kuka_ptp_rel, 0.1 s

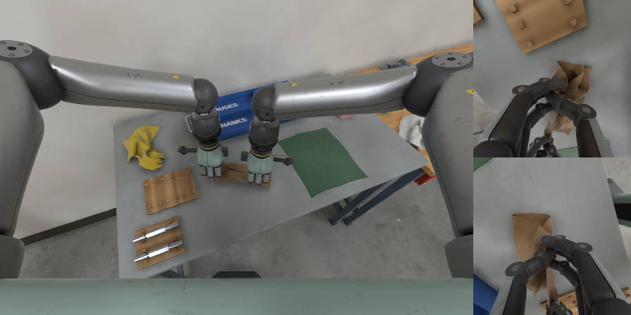R joints 92 20 -110 102 -72 -1 -4, 473 -71 75, -2 -1 -100, -100 9 2, 0, tips 0 -3 142, 23 -7 139, 0 12 147, -23 -1 142. L joints 95 20 -113 99 -69 3 -17, 492 78 83, -2 0 -100, 99 -10 -2, 0, tips 0 -2 139, 23 8 139, 0 -14 148, -23 2 143. Torso joints 821. Base. Head 0 54. Camera 129 0 678, 58 0 -81, 0 -100 0

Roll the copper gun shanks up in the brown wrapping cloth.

R: PTP_REL {A1 0.13, A2 -0.08, A3 0.01, A4 -0.98, A5 -0.03, A6 0.43, A7 -0.85}
R: SET_thumb({thumb_x 0.0, thumb_y 1.2, thumb_z -0.4})
L: PTP_REL {A1 0.07, A2 -0.41, A3 -0.01, A4 -1.36, A5 -0.04, A6 0.55, A7 -0.86}
